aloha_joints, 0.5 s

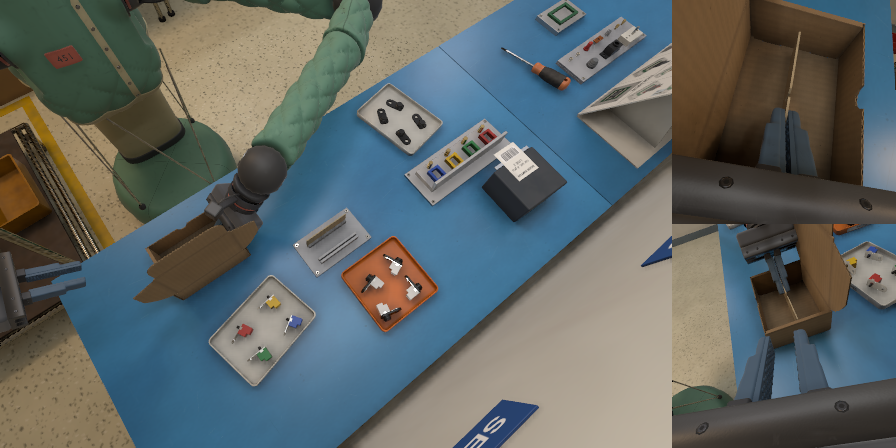R joints 92 66 -77 112 -48 53 -42, 726 -215 1053, 15 85 -50, 99 -17 0, 20. L joints 94 42 -89 105 -63 53 -34, 763 -5 937, 0 -71 -71, -100 1 0, 1. Torso joints 480. Base. Camera 1102 27 1692, -27 24 -93, 61 79 3
[1.649, 0.726, -1.557, 1.831, -1.094, 0.927, -0.601, 0.01, 1.601, 1.144, -1.345, 1.949, -0.838, 0.933, -0.734, 0.18, 0.480, 0.000, 0.000, 0.000]

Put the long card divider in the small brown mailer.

[1.647, 0.725, -1.558, 1.831, -1.096, 0.926, -0.600, 0.18, 1.601, 1.143, -1.346, 1.948, -0.838, 0.934, -0.734, 0.18, 0.481, 0.000, 0.000, 0.000]
